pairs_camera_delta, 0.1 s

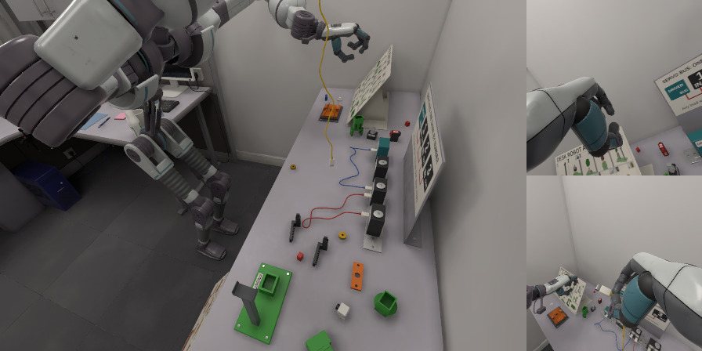R 134 -438 602, 25 27 93, 96 -20 -20, 0, tips 24 48 133, 28 66 135, 9 54 86. L 377 -476 998, 64 65 41, -73 35 59, 8, tips 24 -38 133, 26 -78 135, 8 -54 93. Base. Camera 1483, -11 -73 -67

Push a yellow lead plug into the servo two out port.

R: position x=-6 y=-37 z=+49 rotation rx=-0.1 ry=-3.7 rz=-0.4 thumb thumb_x=+1 thumb_y=+3 thumb_z=-2 index index_x=+1 index_y=-3 index_z=-2 middle middle_x=+0 middle_y=+0 middle_z=+0 | L: position x=+0 y=+0 z=+0 rotation rx=+0.0 ry=+0.0 rz=+0.0 grip=-1 thumb thumb_x=+0 thumb_y=+0 thumb_z=+0 index index_x=+0 index_y=+0 index_z=+0 middle middle_x=+0 middle_y=-1 middle_z=-1 | base forward=+0 left=+0 turn_left=+0.0
